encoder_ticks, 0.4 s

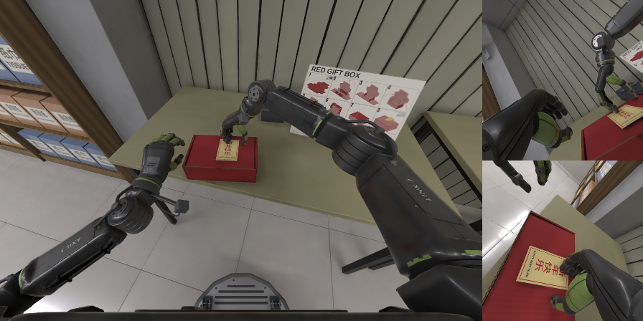R joints 80 9 -77 56 87 -66 -25, 591 23 882, -4 -11 -99, 38 92 -12, 51, tips 15 14 124, 21 80 125, 4 80 125, -12 80 122, -27 82 109. L joints 6 51 -31 137 -33 -47 74, 471 188 954, 82 -13 -56, -56 7 -83, 24, tips 15 -27 124, 21 -66 125, 4 -66 125, -12 -67 122, -27 -69 109. Torso joints 367. Base. Head 0 49. Camera 99 2 1333, 66 0 -75, 0 -100 0
2957,2155,1174,2686,3042,1299,1764,51,15,14,124,21,80,125,4,80,125,-12,80,122,-27,82,109,2114,2632,1691,3610,1672,1509,2893,24,15,-27,124,21,-66,125,4,-66,125,-12,-67,122,-27,-69,109,367,0,0,2048,2049,2603

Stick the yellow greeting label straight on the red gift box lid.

2944,2211,1155,2845,3002,1293,1880,52,15,14,124,22,80,125,3,83,126,-12,80,122,-28,81,110,2113,2633,1691,3611,1672,1508,2893,24,15,-27,125,21,-67,126,4,-66,125,-13,-67,122,-27,-69,109,367,0,0,2048,2050,2603
